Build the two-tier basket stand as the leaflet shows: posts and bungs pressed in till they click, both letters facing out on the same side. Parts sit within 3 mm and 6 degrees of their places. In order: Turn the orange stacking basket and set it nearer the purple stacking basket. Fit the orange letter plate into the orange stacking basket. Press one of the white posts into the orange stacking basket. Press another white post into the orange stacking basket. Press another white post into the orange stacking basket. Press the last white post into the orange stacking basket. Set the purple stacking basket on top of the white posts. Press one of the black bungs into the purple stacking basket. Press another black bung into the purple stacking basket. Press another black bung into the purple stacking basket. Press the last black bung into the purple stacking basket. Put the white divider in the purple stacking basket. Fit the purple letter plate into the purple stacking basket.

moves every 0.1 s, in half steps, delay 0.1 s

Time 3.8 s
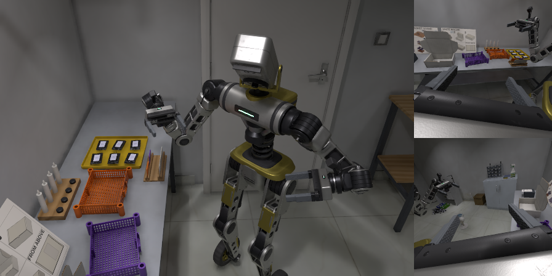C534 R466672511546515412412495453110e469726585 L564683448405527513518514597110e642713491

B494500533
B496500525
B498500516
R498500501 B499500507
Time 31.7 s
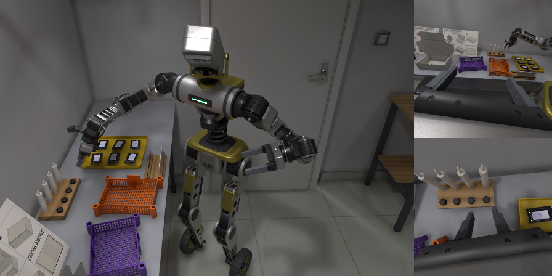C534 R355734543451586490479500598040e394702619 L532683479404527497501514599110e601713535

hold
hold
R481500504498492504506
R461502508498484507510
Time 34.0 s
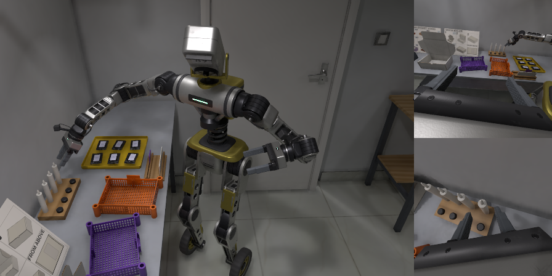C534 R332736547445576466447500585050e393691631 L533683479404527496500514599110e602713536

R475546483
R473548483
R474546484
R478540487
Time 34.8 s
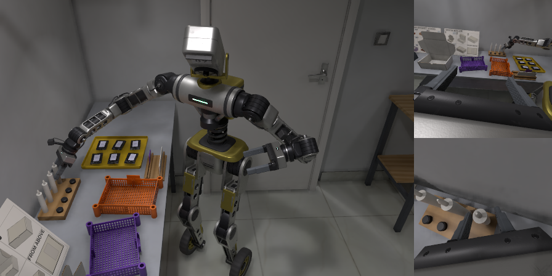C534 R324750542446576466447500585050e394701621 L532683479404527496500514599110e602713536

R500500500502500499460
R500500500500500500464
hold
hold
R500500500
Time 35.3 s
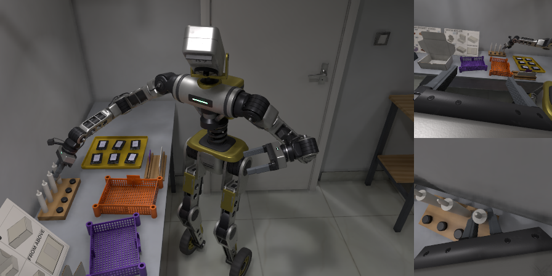C534 R324750542446577466447500585021e394701620 L532683479404527496500514599110e602713536

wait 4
R498498501
hold
hold
hold
R500474500
R506448498500498500500
R533438488500488500500
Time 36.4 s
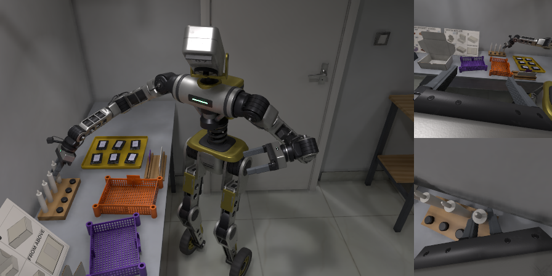C534 R324746542446577466447500585021e394700621 L532683479404527496500514599110e602713536

R564442476500476500500
R585450467500468500500
R598462465500462500500
R603474464500460500500
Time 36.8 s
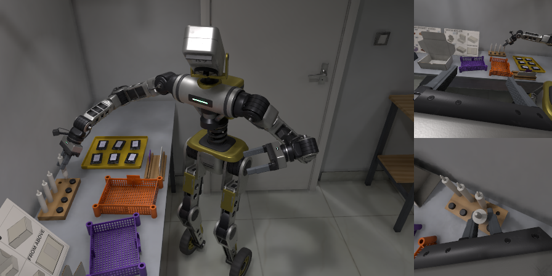C534 R339734537453576456432500573021e392693627 L532683479404527496500514599110e602713536

R606484462500462497500
R608494461500462497500
R610500461500460500500
R610500461500460500500
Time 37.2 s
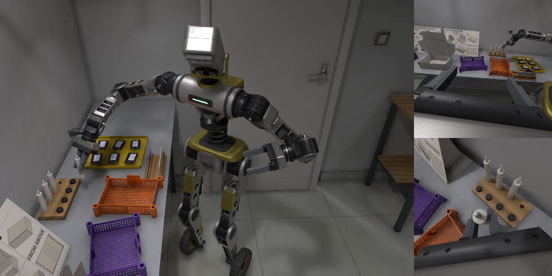C534 R362731529468577445413500550021e392690630 L532683479404527496500514599110e602713536

R607500464499464498500
R592500470499468498500
R570500476500474500500
R538500487500486500500
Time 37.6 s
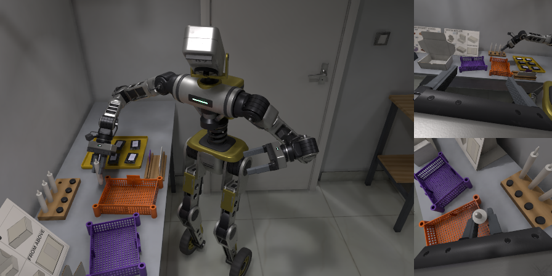C534 R384731521483577438403500526021e393693628 L532683479404527496500514599110e602713536

R512500496
hold
hold
R495504479
R490506455
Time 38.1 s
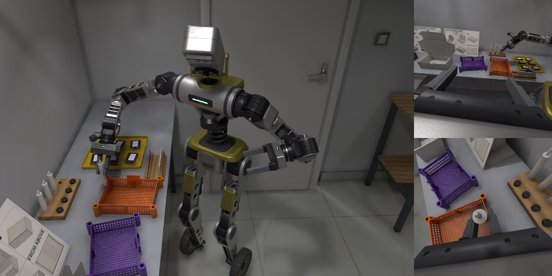C534 R387731520486577437403500522021e393695627 L532683479404527496500514599110e602713536

R485508439
R483508433
R485508429500500500500
R486510431
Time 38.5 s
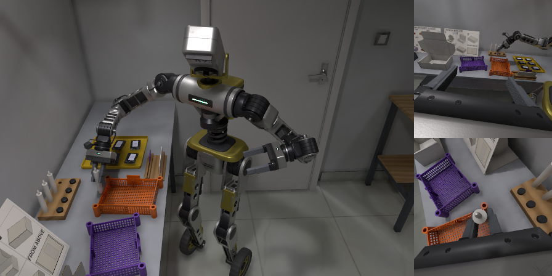C534 R384733508486577438403500522021e393703613 L532683479404527496500514599110e602713536

R488518447
R492524466500500500500
R495526484
R498524497
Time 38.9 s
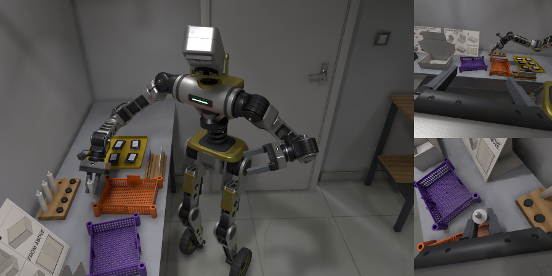C534 R382737496486577438402500522021e395708601 L532683479404527496500514599110e602713536

R501516502
hold
R500500500
hold
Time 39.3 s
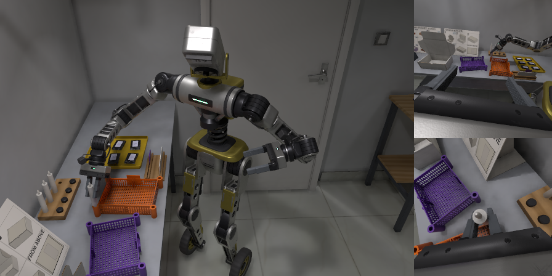C534 R382740496486577438402500522021e396709601 L532683479404527496500514599110e602713536

R500502500
R500510500
R500520500
R500520500
R500516500
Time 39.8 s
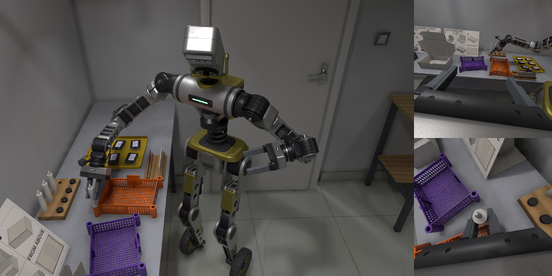C534 R382742496486577438402500522021e396710601 L533683479404527496500514599110e602713536

R500518500
R500516500
R500504500
R500492500 L499500498
R500490500
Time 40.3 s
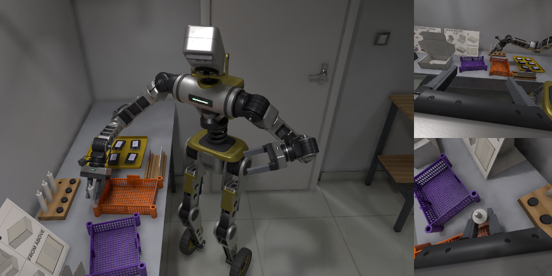C534 R382742496486577438402500522021e396710601 L533683479404527496500514599110e602713536

hold
hold
hold
R500504500
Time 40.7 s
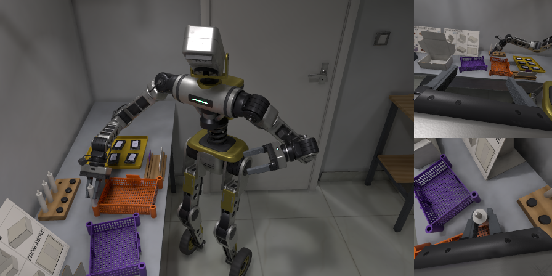C534 R382741496485577437402499522021e396710601 L533683479404527496500514599110e602713536

R500508500500500497525
R501508502
hold
hold
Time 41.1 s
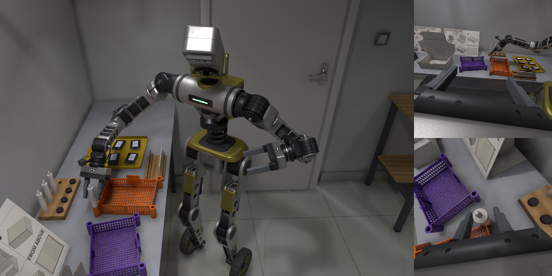C534 R382743496486577437402501522046e396710601 L533683479404527496500514599110e602713536

R500500500
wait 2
R503480515
R506460532
R504450549500504500500
R498452561500510500503
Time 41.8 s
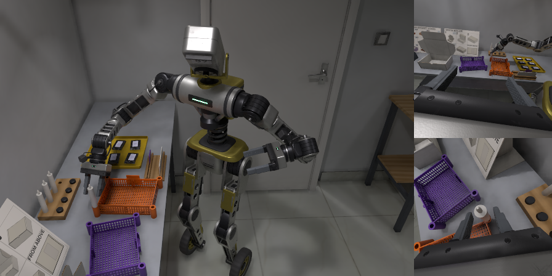C534 R382738499486577437403500522046e395708604 L533683479404527496500514599110e602713536

R482470577500520500500
R464490590500530500500
R452498590500534500500
R443500581500534500500
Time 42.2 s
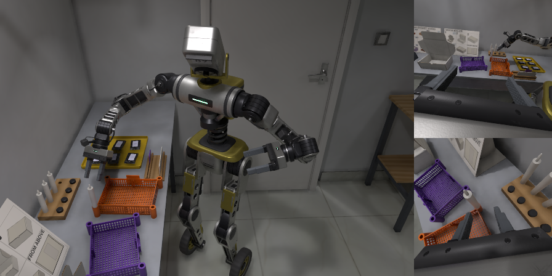C534 R378731516477577440407500536049e393700620 L533683479404527496500514599110e602713536

R431502568500534500500
R418502557502534499500
R409506542502536499500
R403508524501536502500
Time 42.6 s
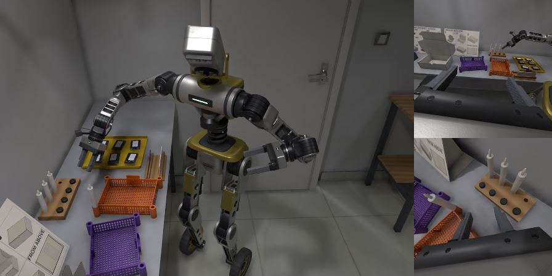C534 R363731531463577448419501559049e393691631 L533683479404527496500514599110e602713536

R400512506501536502500
R404516494500534500500
R417514489500528500500
R439510490501522502500
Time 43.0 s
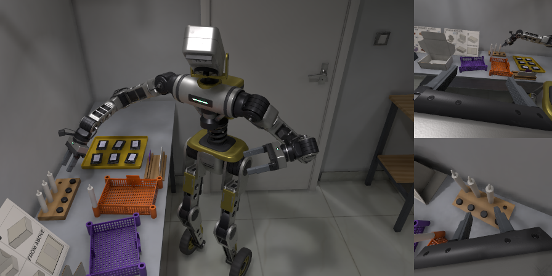C534 R342734534450577460438501579049e393697624 L533683479404527496500514599110e602713536

R468506494501512502500
R490502497
hold
hold
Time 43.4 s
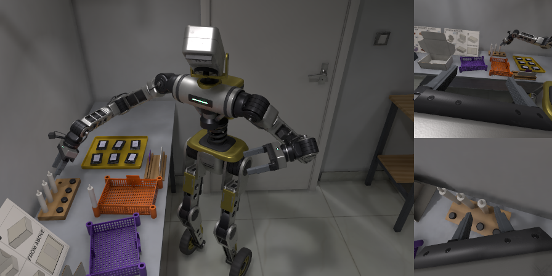C534 R333735533446577466447500585049e392700617 L533683479404527496500514599110e602713536

R490518493
R479536485498500501500
R474546482
R473548483
